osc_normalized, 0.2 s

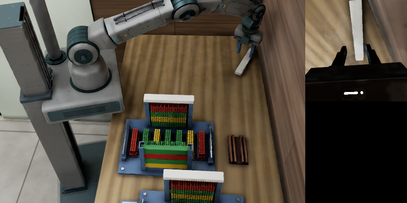R 736 93 879, -1 0 -100, 75 -66 -1, 47. Base. Camera 166 -1020 1928, 8 65 -75, 98 -18 -4

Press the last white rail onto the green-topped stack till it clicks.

[0.000, 0.000, 0.000, 0.000, 0.000, 0.000, 0.14, 0.000, 0.000, 0.000]
